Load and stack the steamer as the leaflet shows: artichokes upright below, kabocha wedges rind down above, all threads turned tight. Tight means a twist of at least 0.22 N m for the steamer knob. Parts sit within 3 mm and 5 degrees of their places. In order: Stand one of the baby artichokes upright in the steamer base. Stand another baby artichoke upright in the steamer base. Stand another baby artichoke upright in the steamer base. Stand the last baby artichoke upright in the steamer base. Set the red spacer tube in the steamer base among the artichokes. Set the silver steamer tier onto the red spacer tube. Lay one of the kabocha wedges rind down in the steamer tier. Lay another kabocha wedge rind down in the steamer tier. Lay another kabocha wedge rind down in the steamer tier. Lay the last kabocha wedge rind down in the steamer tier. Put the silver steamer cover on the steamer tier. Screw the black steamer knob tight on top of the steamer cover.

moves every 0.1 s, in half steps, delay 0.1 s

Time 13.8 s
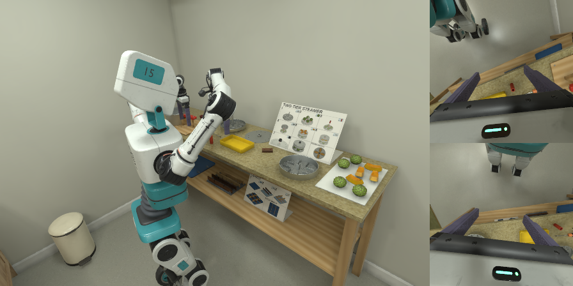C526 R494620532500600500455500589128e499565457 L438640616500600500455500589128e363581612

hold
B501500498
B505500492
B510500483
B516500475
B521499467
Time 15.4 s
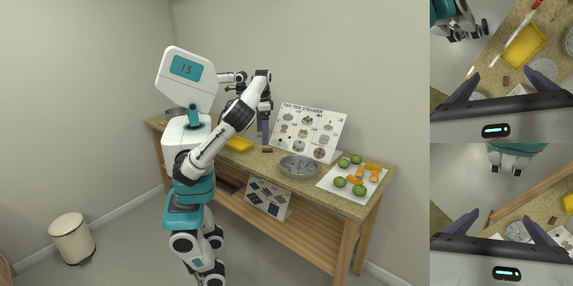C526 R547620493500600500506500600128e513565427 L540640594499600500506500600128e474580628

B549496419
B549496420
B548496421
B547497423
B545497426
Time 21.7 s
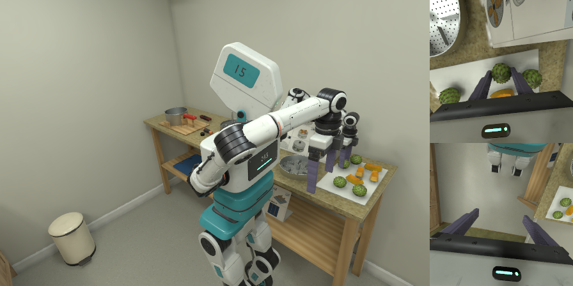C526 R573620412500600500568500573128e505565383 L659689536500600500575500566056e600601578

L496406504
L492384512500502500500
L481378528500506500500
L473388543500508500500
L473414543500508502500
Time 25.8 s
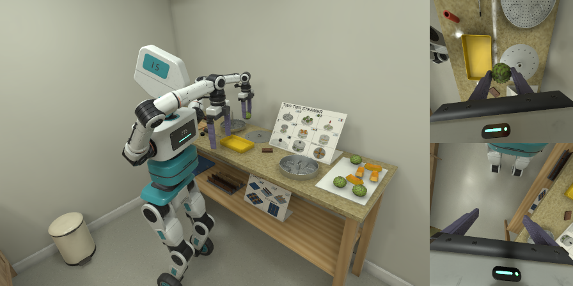C526 R495620498500600500549500587128e436565453 L540650647500600500563500578056e467591664

L490482510500502500500
L481466526500506500500
L471460555500512500500
L468462583500518500500
L468468601500520500500
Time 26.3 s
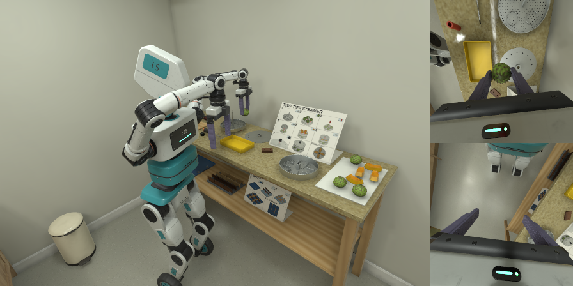C526 R495620498500600500549500587128e435565453 L535643656500600500568500573056e461591665

L469474611502522502500
L469480615502522502500e486486494
L471482617502522500500e494480492
L471482619504524500500e508494498
L473484615504526500500e522502500
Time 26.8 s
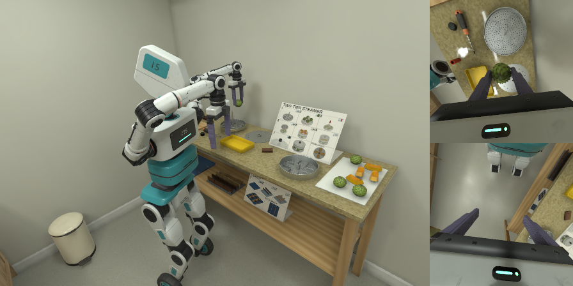C526 R495620498500600500549500587128e435565453 L527637687500600499582501557056e459590665

L476490607502526500500e532492493
L478496597504524500500e538494495
L484522576504518500500e528512503
L487556558504514502500
L491586550504510502500
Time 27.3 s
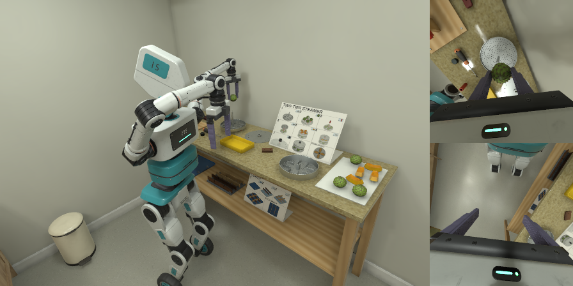C526 R495620498500600500549500587128e435565453 L520639712500600499592500538056e466593665

L493604544502506500500
L495608538
L495600532502502500500
L497578524
L496554516
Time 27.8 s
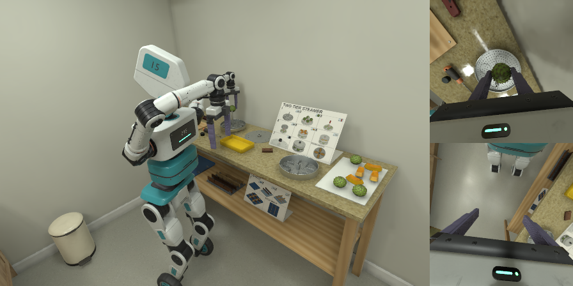C526 R495620498500600500549500587128e435565453 L518666723500600500594500534056e466606670

L498526508
L500506502
hold
hold
L500522498e498498500
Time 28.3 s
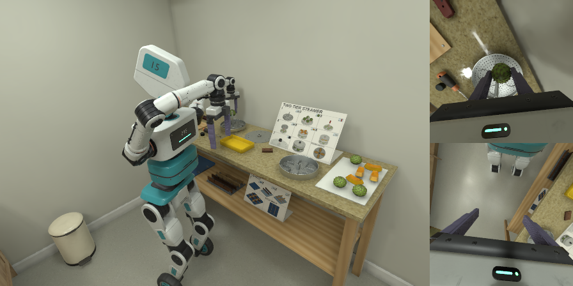C526 R495620498500600500549500587128e435565453 L518672724500600500594500534056e466608670

L498548496e494510504
L498560498e494522506
L500560500500500500500e498522504
L502546500
L500528500
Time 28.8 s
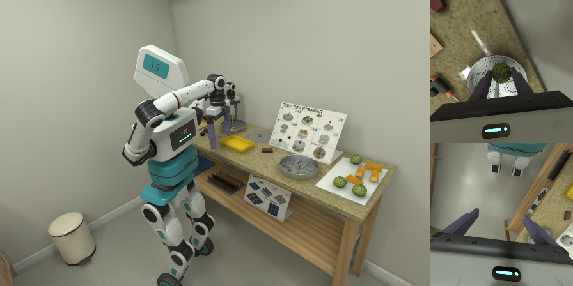C526 R495620498500600500549500587128e435565453 L518685724500600500594500534056e466612671

L500512500
L500502500
hold
hold
L500500500500500500522
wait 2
L500498500
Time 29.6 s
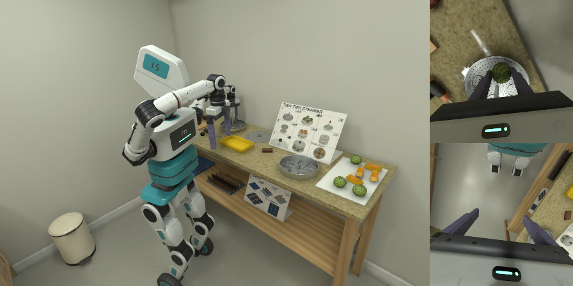C526 R495620498500600500549500587128e435565453 L518688724500600500594500534056e466613671

hold
hold
hold
hold
L500478500
L500452500
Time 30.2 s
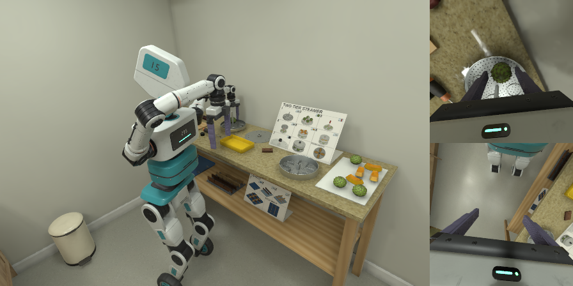C526 R495620498500600500549500587128e435565453 L518686724500600500594500534078e465612671

L498422498
L500400494500498500500
L502390482500492500500
L503392468498486500500
L505416448498476500500
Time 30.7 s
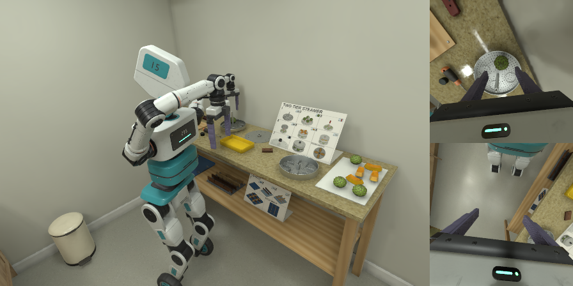C526 R495620498500600500549500587128e435565453 L518659720500600500592500540078e465602669

L506444426500466500500e460456491
L508466404498456500500e448458487
L509480386498448500500
L511486380498446500500
L511486380496446500500
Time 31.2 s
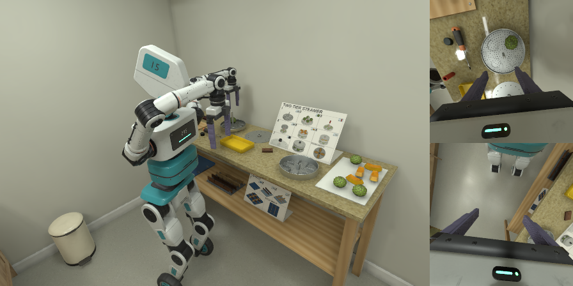C526 R495620498500600500549500587128e436565453 L521649694500600502567499574078e452591665

L511486382496446500500
L511488388496448500500
L512490414496460500500
L511494442496472500500e506502502
L507498470498484500500e504512506
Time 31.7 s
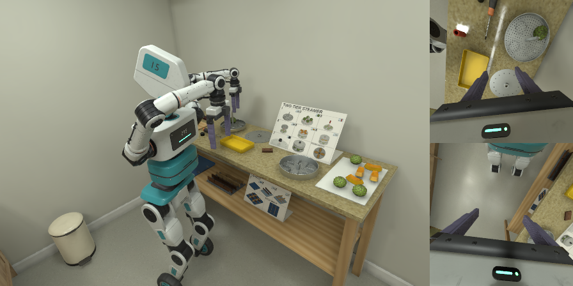C526 R495620498500600500549500587128e435565453 L524646668500600501532499595078e450586662

hold
L500500498498500500500
hold
B501500500
B505500497
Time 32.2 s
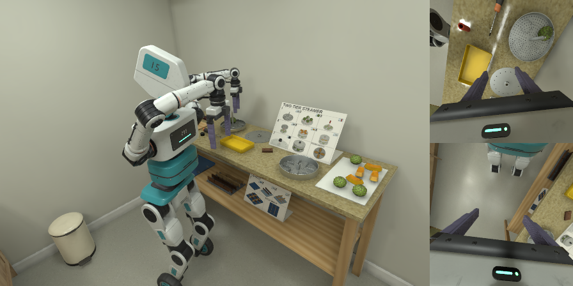C526 R495620498500600500549500587128e436565453 L524646667500600500530500596078e450586662

B514500492
B524500486
L504502498 B533499480
L504502498 B541499475
B548499471
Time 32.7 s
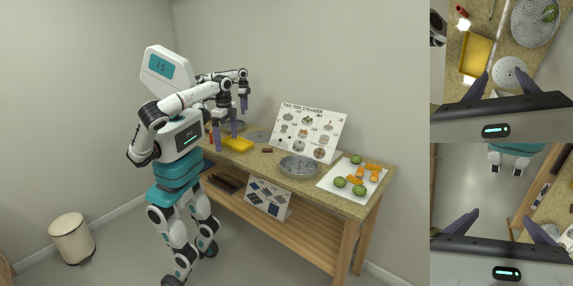C526 R504620486500600500555500584128e442565445 L544646653500600500535500593078e469587653

B554498467
L502500498 B560498464
B564498461
R500500498 B566498460
B566497459
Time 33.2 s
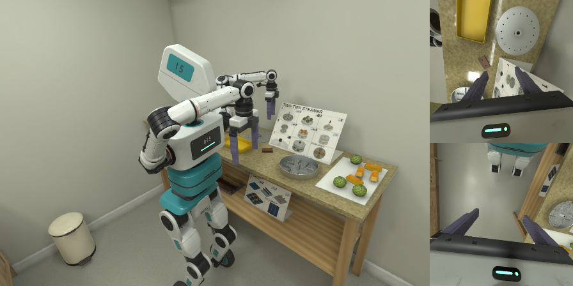C526 R523620455500600500566500575128e455565423 L586646615500600500548500587078e512586625

B566497460
B564498461
B561498463
B557498465
R498500500 B551498469
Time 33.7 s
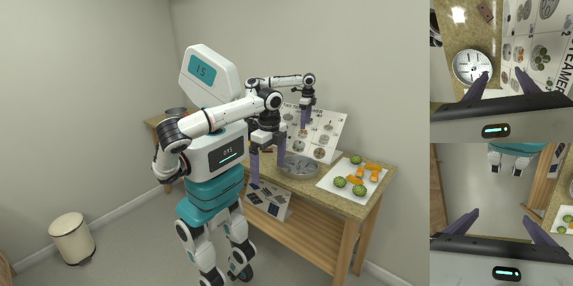C526 R537620421500600500576500565128e465565399 L623646569500600500561500579078e551586591

B544499473
B536499478
B527500484
L498500504 B517500489
R500498504 B508500495
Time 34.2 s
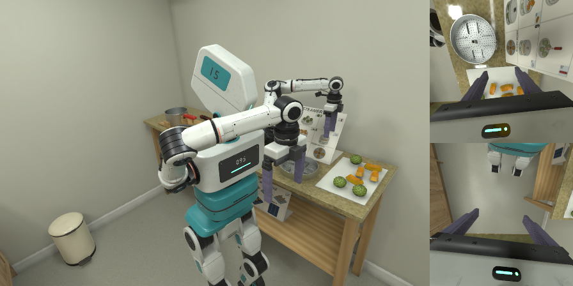C526 R542620402500600500581500558128e469565386 L640646543500600501567500574078e570586571

hold
hold
hold
hold
L502496482500488500500
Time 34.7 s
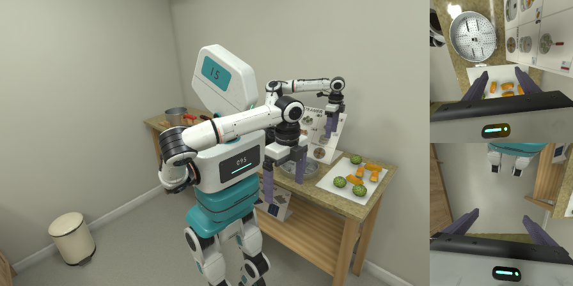C526 R542620402500600500581500558128e470565386 L640646543500600500567500574078e570586570

L507492466500476500500
L529490463500472500500
L555488475500472500500
L586488494500474500500
L604490512500476500500
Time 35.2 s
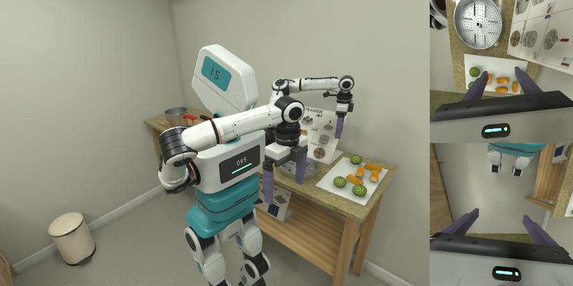C526 R542620402500600500581500558128e470565386 L652643537500600500546500589078e582584563

L596506518500480500500
L578530516500484498500
L564564515500488496500e544530481
L554594515500492496500e538538489
L548608515502494498500e534550493
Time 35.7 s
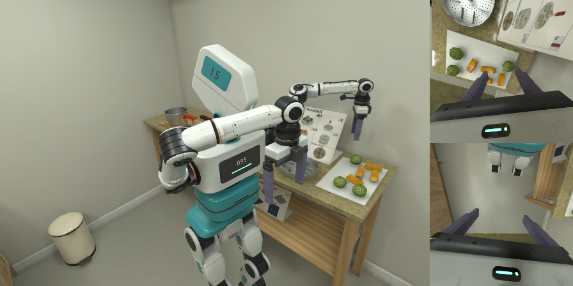C526 R542620402500600500581500558128e470565386 L672655541499600500533501594078e599593555

L542608513e532552493
L530588509e524540493
L518560508500500498500
L510530504
hold
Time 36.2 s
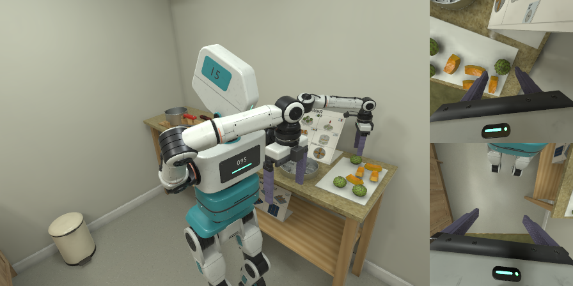C526 R542620402500600500581500558128e470565386 L680676543499600500531500595078e606603553

hold
hold
hold
hold
L500518502
L498536504
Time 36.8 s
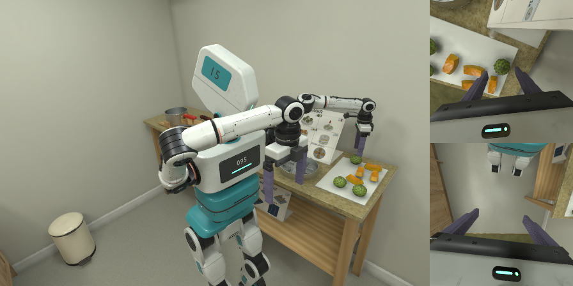C526 R542620402500600500581500558128e470565386 L680676543500600500531500595078e606603553

L498552502
L500556500
L500546500
L500530500
L500514500
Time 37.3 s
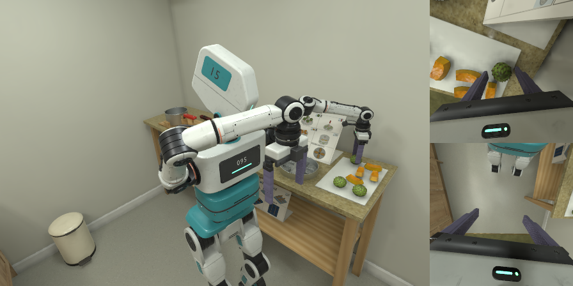C526 R542620402500600500581500558128e470565386 L680689544500600500531500595078e607607554

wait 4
L500500502
hold
hold
hold
L500498500500500500460
L500498500500500500460
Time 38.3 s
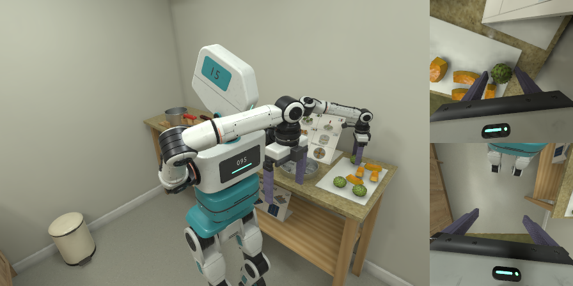C526 R542620402500600500581500558128e470565386 L680690544500600500531500595078e607607554

L500500500500500500460
hold
L500500500500500500460
L500500500500500500490
L500500500500500500490
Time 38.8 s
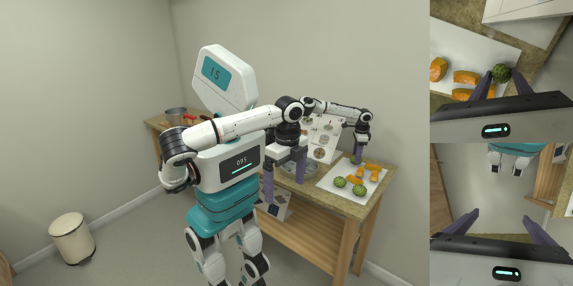C526 R542620402500600500581500558128e470565386 L680690544500600500531500595056e607607554

L500500500500500500490
L500500500500500500490
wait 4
L500478500
L498452500
L488426494
L474414485
L447430471500502500500
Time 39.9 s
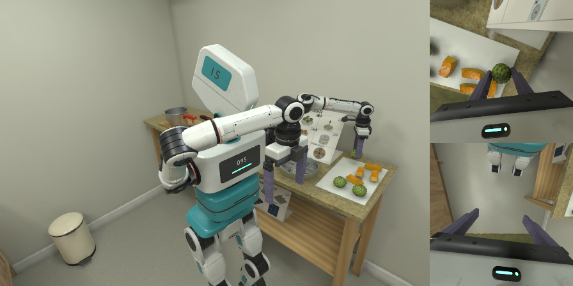C526 R542620402500600500581500558128e470565386 L677675543500600500531499595056e603600555

L423458458e443436523
L405478448e435440523
L395488444498502502500e434450521
L399494446498504502500
L409494454
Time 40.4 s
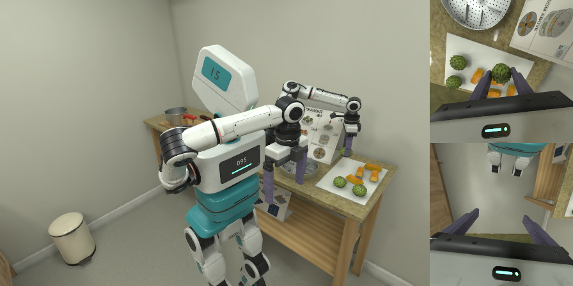C526 R542620402500600500581500558128e470566386 L652668529502600501534499594056e585585562

L435494477498504504500
L462496501498506502500
L484498506
hold
L500500500
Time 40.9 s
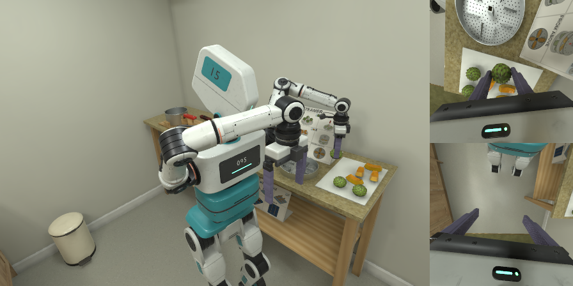C526 R542620402500600500581500558128e470566386 L642667527501600500536500593056e578582564

hold
B499500501
B494500505
B486500512
B476500521
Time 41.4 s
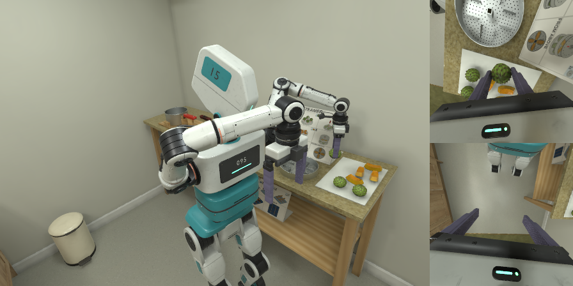C526 R542620404500600500580500560128e470566388 L639668532500600500535499594056e575582568

L498498504 B467499529
B458498536
L498498502 B451498543
R498498502 B444498549
R500498504 L498500504 B440497553
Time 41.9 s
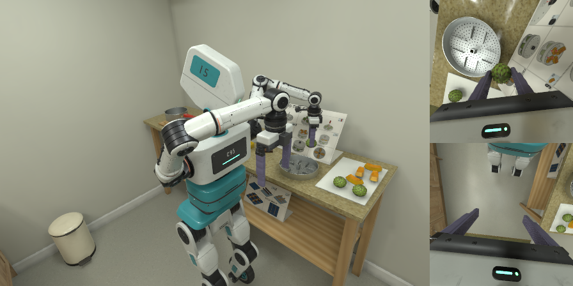C526 R537620432500600500570500571128e468566405 L614667572500600500520500598056e546582598

B436497556
B434496558
B434496559
B435496558
B437497555
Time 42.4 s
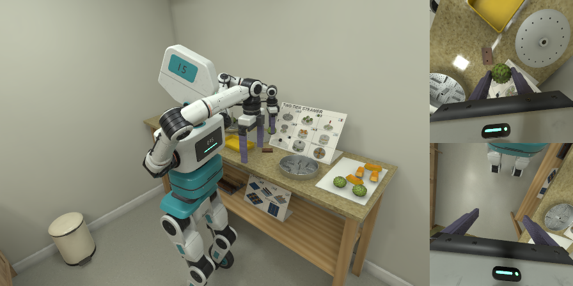C526 R522620471500600500553500585128e461565429 L566668625501600500498500600056e493582634

B441497552
B446498548
B453498542
R502502498 B461499535
B469499528
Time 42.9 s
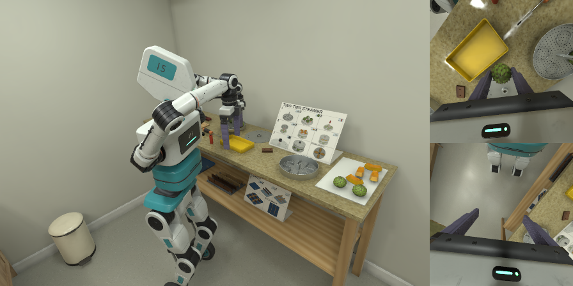C526 R504620498500600500537500593128e452565446 L521667657501600500481500598056e448582653

L504500498 B478499520
B487500511
R502502496 L504500496
L504500496500500502500
hold
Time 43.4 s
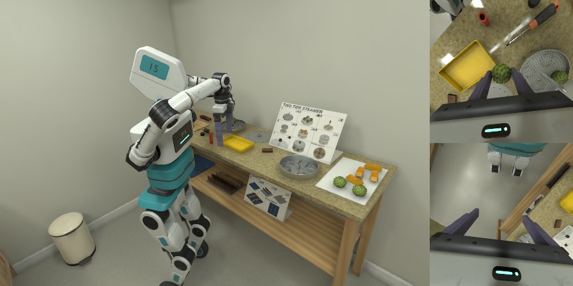C526 R500620503500600500533500594128e449566449 L511668663500600500477500597056e438582657

hold
hold
hold
hold
L494498520500502500500
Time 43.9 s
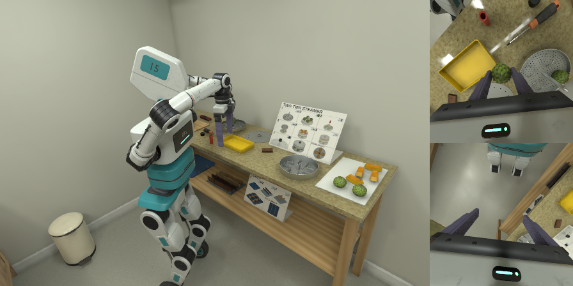C526 R500620503500600500533500594128e449566449 L511667663500600500477500597056e438582657

L487496546500504500500
L484496576500504500500
L482498600500504500500
L481498612502506500500
L481500616502508500500
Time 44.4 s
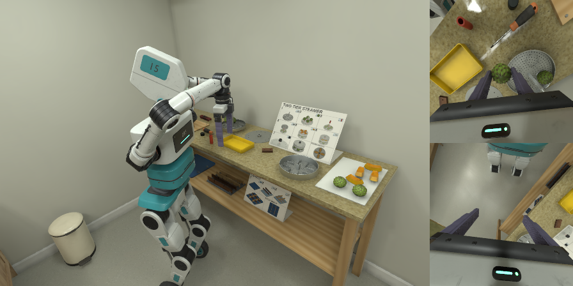C526 R500620503500600500533500594128e449566449 L506667685500600499481501598056e436587659

L481504614502508500500
L482512606
L486522578504502502500
L491528546504502502500
L496518522502502500500
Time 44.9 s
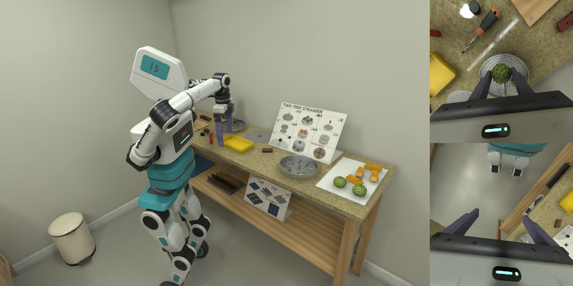C526 R500620503500600500533500594128e449566449 L502671709500600500485500599056e442595664

hold
hold
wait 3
L502500500
hold
L502500498
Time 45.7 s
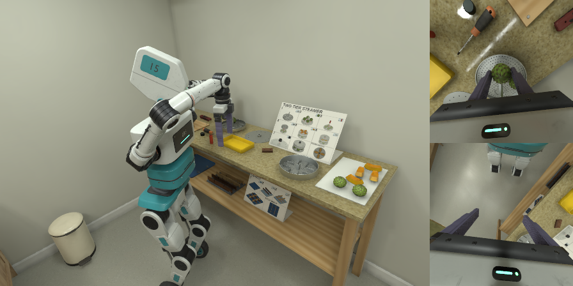C526 R500620503500600500533500594128e449566449 L502672709500600500486500599056e443596664

hold
hold
L498522502
L496546504
L498560502
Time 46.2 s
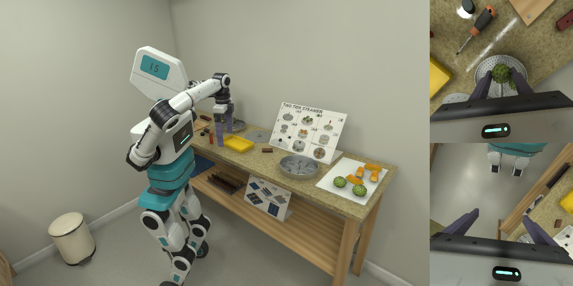C526 R500620503500600500533500594128e449566449 L502677710500600500486500599056e443597665

L500562500502500500500e508510504
L502546500
L500526500
L500512500
hold
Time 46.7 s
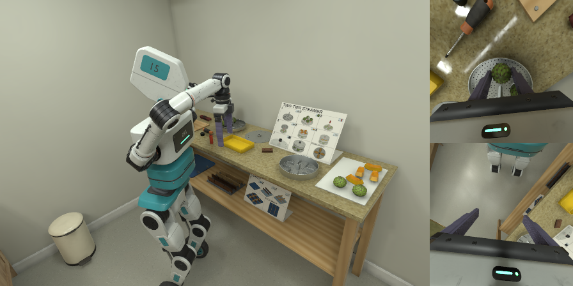C526 R500620503500600500533500594128e449566449 L502688710500600500486500599056e445600665

hold
L500500500500500500522
hold
hold
hold
hold
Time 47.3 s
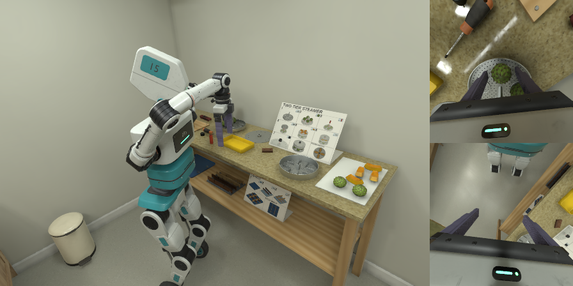C526 R500620503500600500533500594128e449566449 L502688710500600500486500599078e445600665

hold
L500478500
L500454498
L500440488500498500500
L503438474500496500500
L509454440498492500500
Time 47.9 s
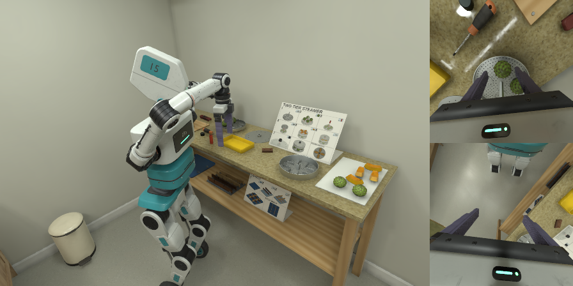C526 R500620503500600500533500594128e449566449 L502676707500600501484499599078e442595664

L512472408498486500500
L516484392500484500500
L521490385498484500500
L539492389498482500500e512472488
L556494397498482500500e536480493
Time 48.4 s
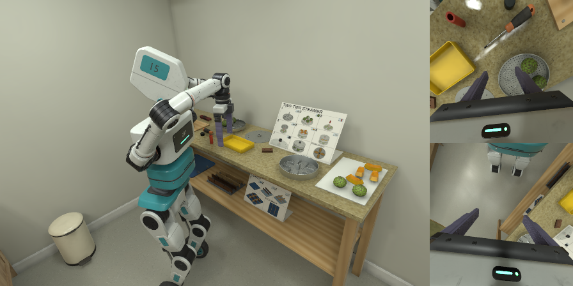C526 R500620503500600500533500594128e449565449 L508671679500600501470499595078e438585659

L566498402496484500500e550492499
L566502412496484500500
L550508433498488500500
L535512455498494498500
L518508480
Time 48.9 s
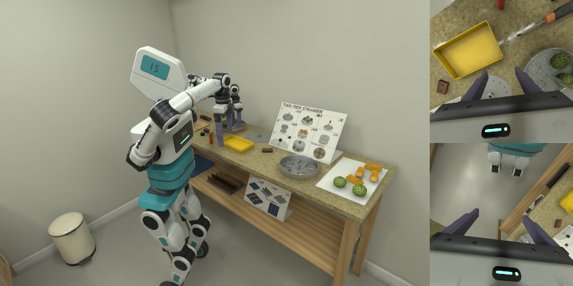C526 R500620503500600500533500594128e449566449 L523672658499600500458499591078e451585659

L506502494498498498500
L500500500
hold
B501500499
B505500494
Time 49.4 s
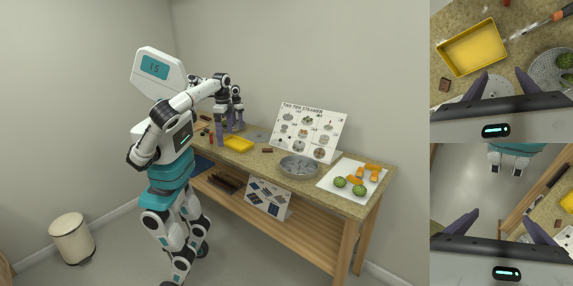C526 R500620503500600500534500594128e449566449 L524672657500600500457501590078e451586659

B513500484
B522499472
R504502496 L506500496 B531499460
B539498450
B546498442
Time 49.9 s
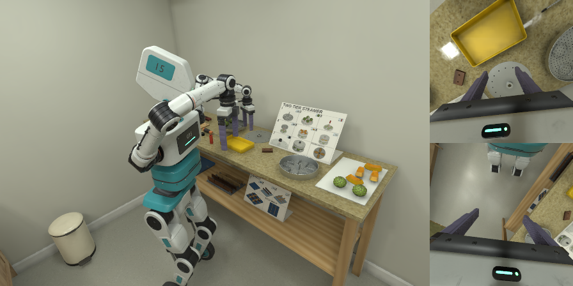C526 R507620487500600500545500589128e450566440 L550672637500600499469501595078e478586648

L502500498 B551497436
B555497430
L500500498500502500500 B558496426
L500500498 B559496424
R498500498 B559496425
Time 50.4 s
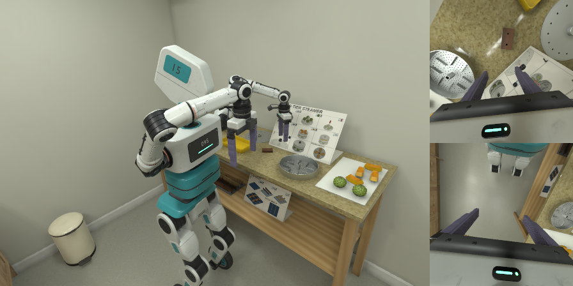C526 R518620449500600500567500574128e450566419 L600672582500600499497501600078e533586613

B558496427
B555496430
B550496436
B544497443
B537498452
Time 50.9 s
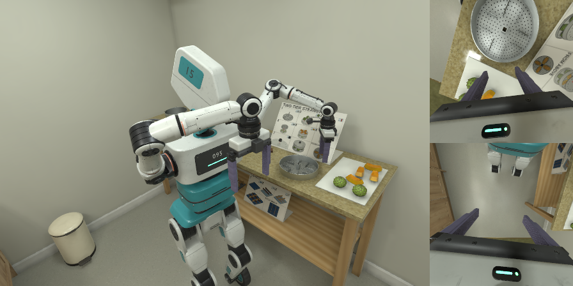C526 R517620412500600500584500554128e444566400 L631672519499600500522500597078e575586566

B530499461
L500500504 B522500472
R500500502 B513500484
R502500504 L500498506
L498498506
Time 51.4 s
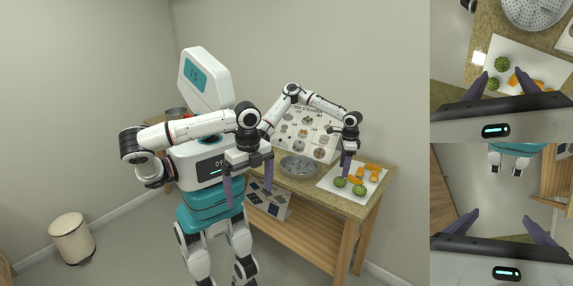C526 R515620399500600500589500546128e441566394 L638672496500600500531500595078e586586547

hold
hold
hold
hold
hold
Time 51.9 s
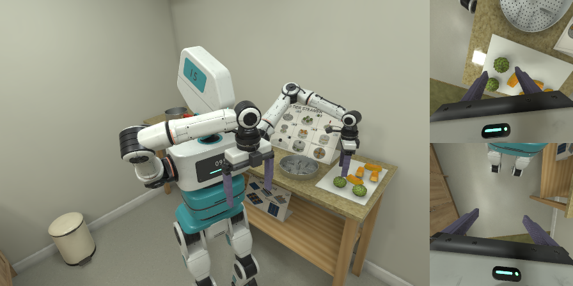C526 R515620400500600500589500546128e441566395 L637672496500600499531501595078e585586548

L496522500
L492546500
L494564500502500500500
L498570500
L500558500
